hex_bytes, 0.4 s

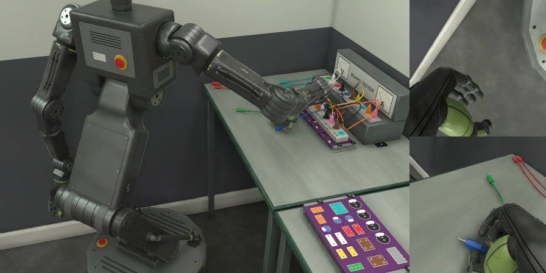R 273 863 1349, -22 96 -18, -64 0 77, 12, tips 17 28 107, 17 66 108, 6 43 74, -10 40 66, -22 39 59. L -607 1230 1277, -7 65 -75, 31 -71 -64, 36, tips 15 -21 124, 21 -72 126, 4 -73 125, -12 -73 122, -27 -75 109. Base. Camera 1668, 0 55 83, 100 1 0

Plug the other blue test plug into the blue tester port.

7E77FC865800800800DFD8008008008008008008008008008008008008008008008008008008008008009E4800800800800800800800800800800800800800800800800800800
